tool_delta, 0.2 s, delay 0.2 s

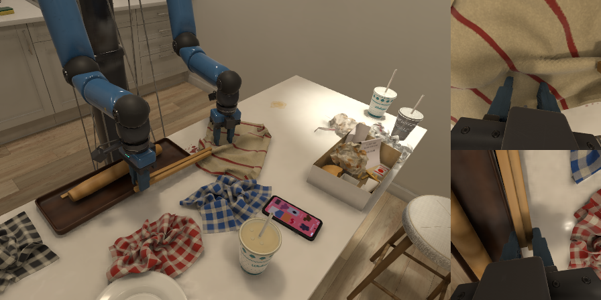R -177 580 558, 0 100 0, 72 0 -70, 22. L 48 626 836, 0 100 0, -93 0 -37, 40. Base. Camera 1560, 6 63 78, 100 -9 0

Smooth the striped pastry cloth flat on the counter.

R489502501500500500478 L499499505500500500500 B500500500
